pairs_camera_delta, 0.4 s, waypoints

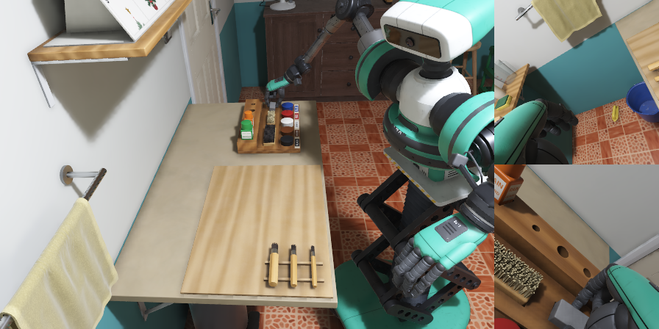R 114 -265 1756, -6 75 66, -99 -10 3, 10, tips 15 30 124, 15 64 125, 7 45 63, -10 43 56, -22 42 50. L 318 194 712, 8 81 58, 97 -20 15, 85, tips 15 3 125, 21 -97 125, 4 -97 125, -12 -97 122, -28 -98 106. Base. Camera 857, -8 -81 -58

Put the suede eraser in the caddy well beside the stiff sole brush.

R: position x=-2 y=+5 z=+6 rotation rx=-5.1 ry=+3.9 rz=-4.8 grip=-10 thumb thumb_x=+2 thumb_y=+21 thumb_z=-7 index index_x=+4 index_y=-22 index_z=-8 middle middle_x=+0 middle_y=+0 middle_z=+0 ring ring_x=+0 ring_y=+0 ring_z=+0 little little_x=+0 little_y=+0 little_z=+0 | L: position x=+0 y=+0 z=+0 grip=-1 index index_x=+0 index_y=+0 index_z=+0 middle middle_x=+0 middle_y=+0 middle_z=+0 ring ring_x=+0 ring_y=+1 ring_z=+0 | base forward=+0 left=+0 turn_left=+0.0
